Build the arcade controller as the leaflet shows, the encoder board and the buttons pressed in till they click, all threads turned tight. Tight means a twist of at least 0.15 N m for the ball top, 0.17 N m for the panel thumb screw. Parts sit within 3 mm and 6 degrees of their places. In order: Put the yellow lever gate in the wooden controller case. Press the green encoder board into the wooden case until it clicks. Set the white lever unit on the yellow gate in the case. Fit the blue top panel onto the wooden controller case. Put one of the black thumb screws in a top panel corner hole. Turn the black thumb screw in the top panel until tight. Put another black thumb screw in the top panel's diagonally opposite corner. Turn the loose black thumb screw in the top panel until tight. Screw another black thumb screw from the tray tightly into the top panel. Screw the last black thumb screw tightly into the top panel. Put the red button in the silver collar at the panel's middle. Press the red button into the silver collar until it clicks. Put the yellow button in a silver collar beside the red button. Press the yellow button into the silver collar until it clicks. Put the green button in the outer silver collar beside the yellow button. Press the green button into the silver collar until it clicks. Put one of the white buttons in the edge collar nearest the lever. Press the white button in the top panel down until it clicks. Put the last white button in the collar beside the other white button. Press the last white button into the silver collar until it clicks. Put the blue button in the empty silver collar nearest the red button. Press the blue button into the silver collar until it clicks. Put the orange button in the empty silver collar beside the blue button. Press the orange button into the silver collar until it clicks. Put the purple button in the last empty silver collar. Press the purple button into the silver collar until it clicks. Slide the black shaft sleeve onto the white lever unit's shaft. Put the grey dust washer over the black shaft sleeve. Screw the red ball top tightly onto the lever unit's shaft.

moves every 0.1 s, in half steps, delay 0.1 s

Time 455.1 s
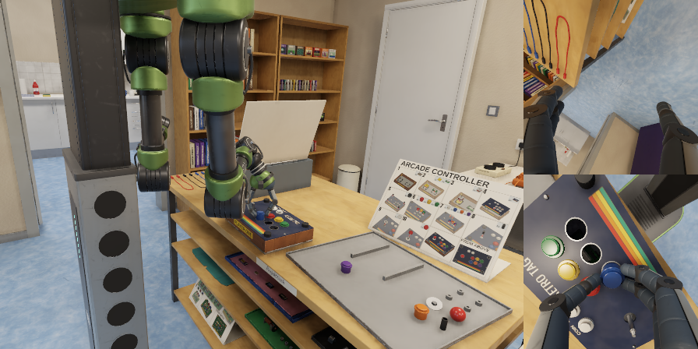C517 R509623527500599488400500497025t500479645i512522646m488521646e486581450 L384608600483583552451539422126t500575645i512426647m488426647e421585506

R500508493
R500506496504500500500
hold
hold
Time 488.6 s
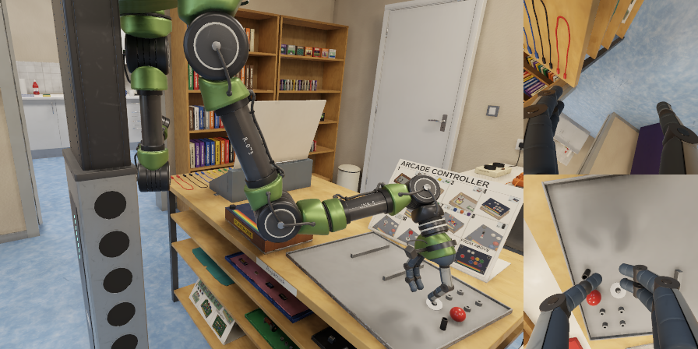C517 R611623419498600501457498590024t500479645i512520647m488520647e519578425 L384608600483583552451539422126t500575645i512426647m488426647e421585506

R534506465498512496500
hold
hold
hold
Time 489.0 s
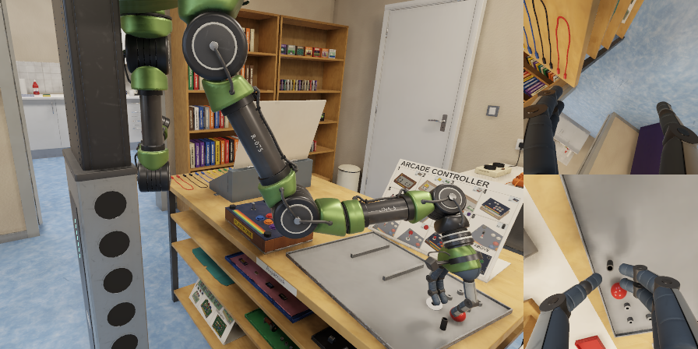C517 R619625411500600500465500594024t500479645i512520647m488520647e527575423 L384608600483583552451539422126t500575645i512426647m488426647e421585506

R498500499
hold
hold
hold
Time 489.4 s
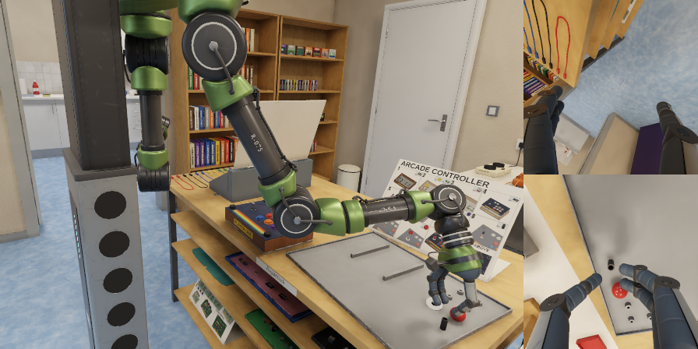C517 R619625411500600500466500594024t500479645i512520647m488520647e527575423 L384608600483583552451539422126t500575645i512426647m488426647e421585506

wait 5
R497498501
hold
hold
R498518499
R498538496
R498552496
R498550496
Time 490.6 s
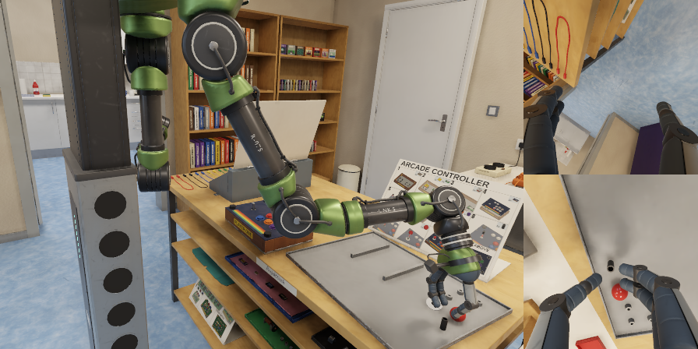C517 R619627411500600500466500594024t500479645i512520647m488520647e526575423 L384608600483583552451539422126t500575645i512426647m488426647e421585506

R498536499
hold
hold
Rt500504500i500496500m500496500
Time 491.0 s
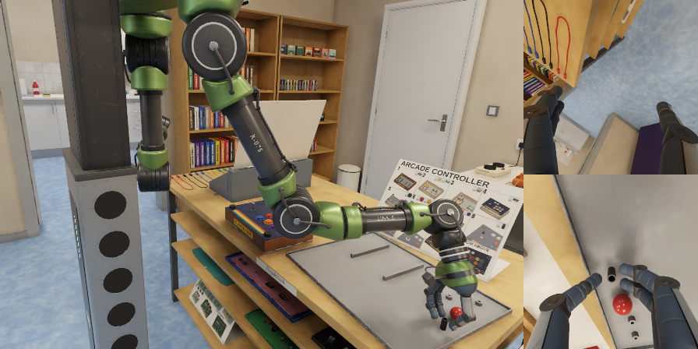C517 R619634411500600500466500594024t500479645i512520647m488520647e526575423 L384608600483583552451539422126t500575645i512426647m488426647e421585506

Rt500505500i500495500m500495500
Ri500495500m500495500
Rt500505500i500495500m500495500
Rt500505500i500495500m500495500
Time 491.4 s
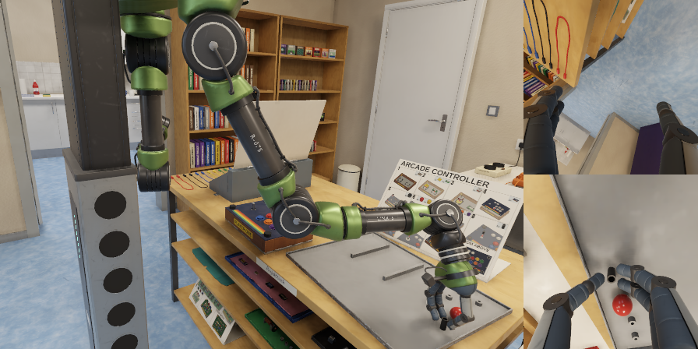C517 R619634411500600500466500594015t500483645i512516647m488516647e526575423 L384608600483583552451539422126t500575645i512426647m488426647e421585506

Rt500505500i500495500m500495500
Rt500505500i500495500m500495500
Rt500505500i500495500m500495500
Rt500499500i500494500m500495500
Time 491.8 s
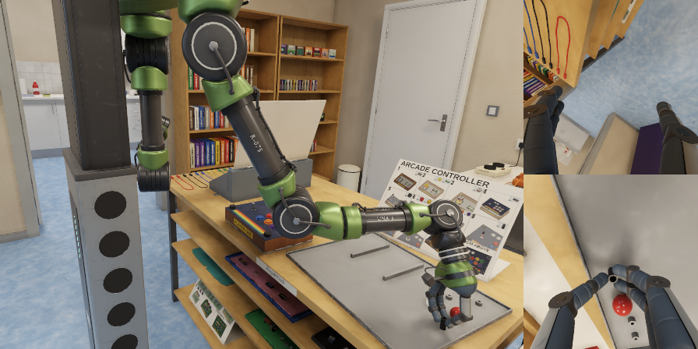C517 R619634411500600500466500594006t500488645i512511647m488511647e526575423 L384608600483583552451539422126t500575645i512426647m488426647e421585506

Rt500502499i500498499m500498499
Rt500506497i500497498m500497498
Rt500510497i500497498m500496498
Rt500508497i500496498
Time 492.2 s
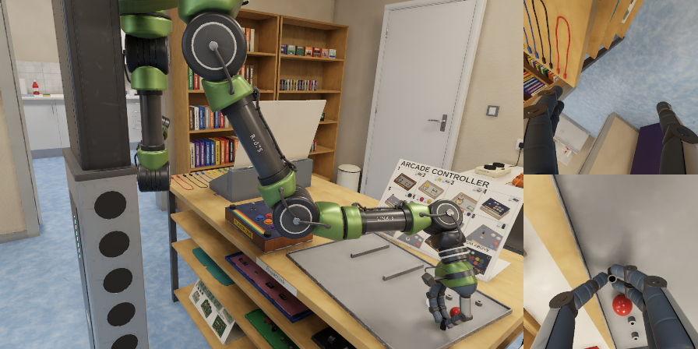C517 R619634411500600500466500594002t500489646i512509647m488508647e526575423 L384608600483583552451539422126t500575645i512426647m488426647e421585506

Ri500495498m500495498
hold
hold
R498478499
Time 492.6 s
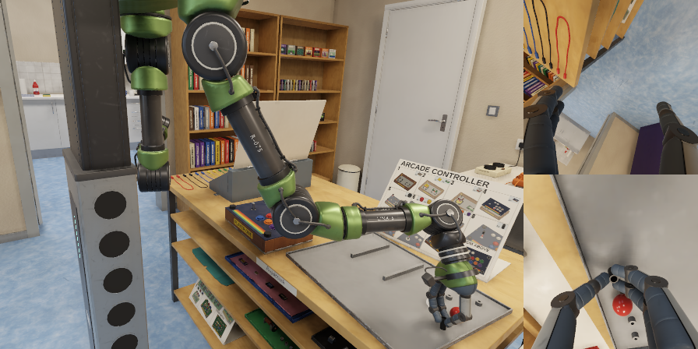C517 R619634411500600500466500594001t500491645i512509647m488509647e526575423 L384608600483583552451539422126t500575645i512426647m488426647e421585506

R498458499
R496432502
R488422511500498500500
R465428540500488500500
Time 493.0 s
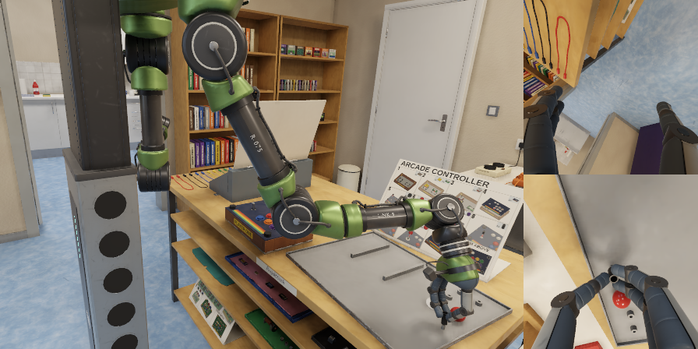C517 R619629411500600500466500594001t500491645i512509647m488509647e526575423 L384608600483583552451539422126t500575645i512426647m488426647e421585506

R439446570502478501500
R418460595502472501500
R409468606502468501500
R407470609500468500500
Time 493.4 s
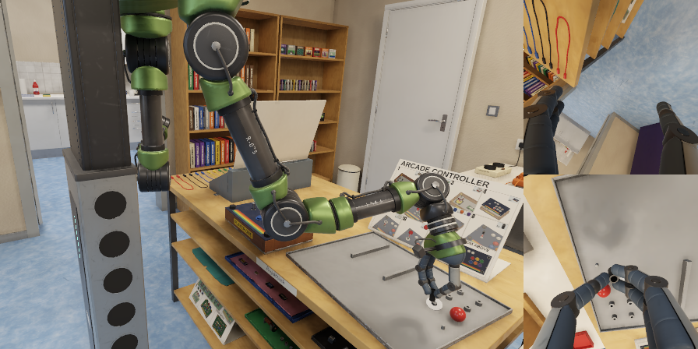C517 R611619420500600500457500590001t500491645i512509647m488509647e519578425 L384608600483583552451539422126t500575645i512426647m488426647e421585506

R407472609500466500500
R406474611499468502500
R406476611501468503500
R406480611501468503500
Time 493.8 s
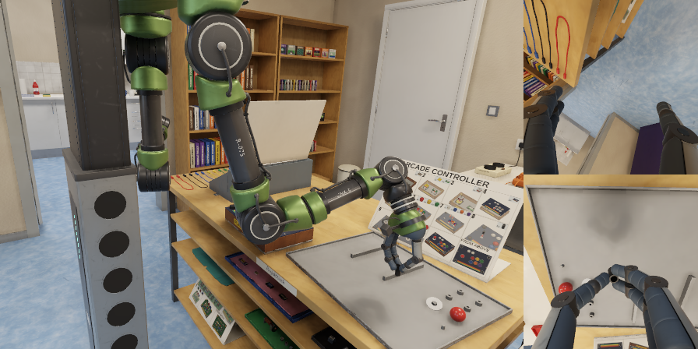C517 R598615435501600500443501582001t500491645i512509647m488509647e506582428 L384608600483583552451539422126t500575645i512426647m488426647e421585506

R404482610502466501500
R404484610502466501500
R404486610502466501500
R406488611502468501500
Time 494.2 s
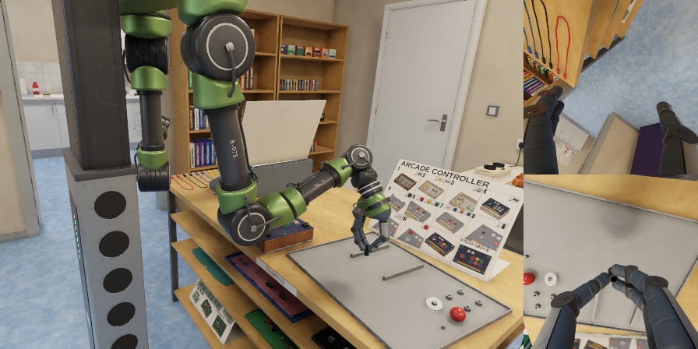C517 R581611456500600499428501569001t500491645i512509647m488509647e497584428 L384608600483583552451539422126t500575645i512426647m488426647e421585506

R406490611502468501500
R407490612502468501500
R406488611502466501500
R406488611502466501500
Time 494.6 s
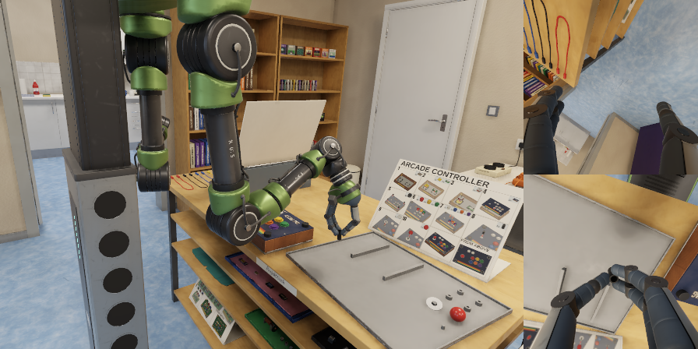C517 R566609474501600499416501555001t500491645i512509647m488509647e492585429 L384608600483583552451539422126t500575645i512426647m488426647e421585506

R406488611502466501500
R405488612502468501500
R405490612501468503500
R405490612501468503500
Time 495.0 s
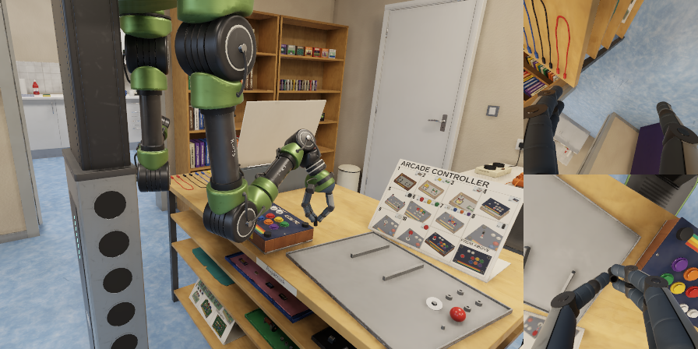C517 R551608491501600500408501538001t500491645i512509647m488509647e491584432 L384608600483583552451539422126t500575645i512426647m488426647e421585506

R406490613502468501500t500505498i500494497m500494497
R407492612502466501500
R406494611502466501500
R406498611502466501500
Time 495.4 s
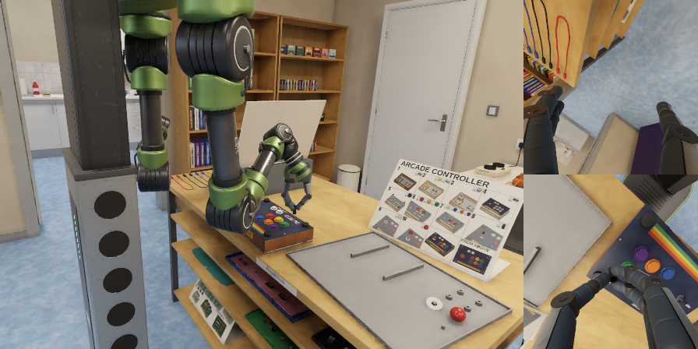C517 R536606510501600499402501521001t500491645i512509646m488508646e490583439 L384608600483583552451539422126t500575645i512426647m488426647e421585506

R406500611502468501500
R406502611502468501500
R406502611502468501500
R407504609502468501500
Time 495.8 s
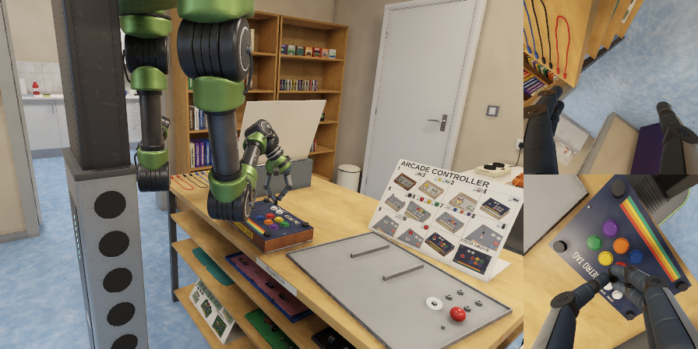C517 R521606528501600499400501502001t500490645i512508646m488508646e489581449 L384608600483583552451539422126t500575645i512426647m488426647e421585506

R410504604502468501500
R425502585502474501500
R443500563502480501500
R465500537502488501500
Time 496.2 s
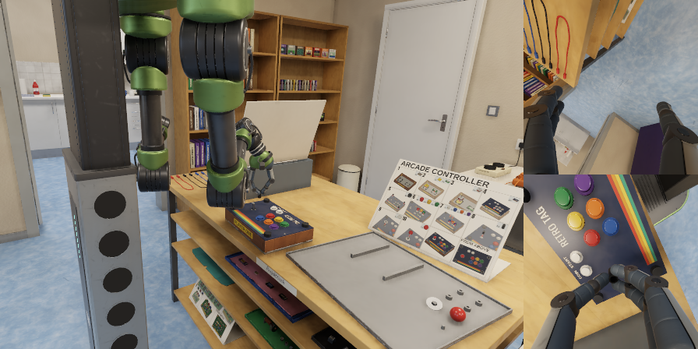C517 R506607545501600499401500485001t500490645i512508646m488508646e485577461 L384608600483583552451539422126t500575645i512426647m488426647e421585506

hold
hold
hold
R499498497502500501500
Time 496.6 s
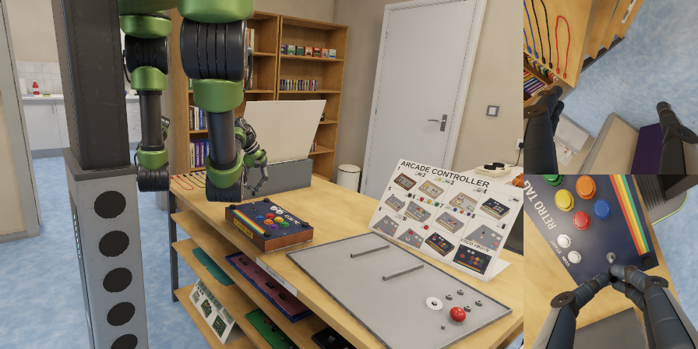C517 R502607550500600499402500480001t500490645i512508646m488508646e484575464 L384608600483583552451539422126t500575645i512426647m488426647e421585506

hold
hold
hold
hold
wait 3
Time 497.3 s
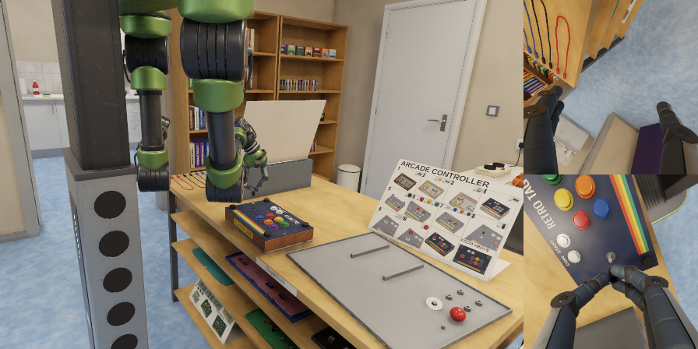C517 R502607550500600500402500480001t500490645i512508646m488508646e484575464 L384608600483583552451539422126t500575645i512426647m488426647e421585506

hold
R502500497
hold
hold
R500498496
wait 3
R502508494498500503500
R505518489497500508500i500496499m500496499
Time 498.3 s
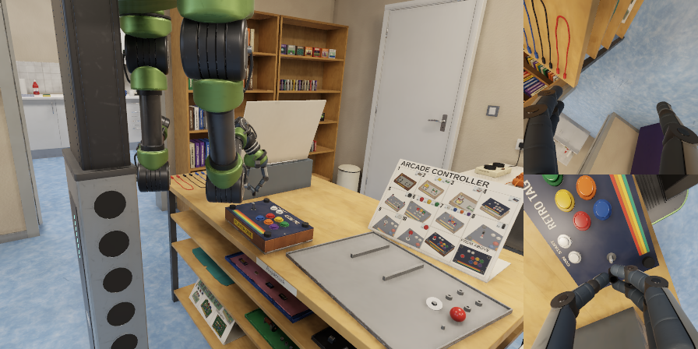C517 R502607550500600500402500480001t500490645i512508646m488508646e484575463 L384608600483583552451539422126t500575645i512426647m488426647e421585506

R505526489496500510500
R504528490496500507500
R500524496493500503500
R500518500488500500500
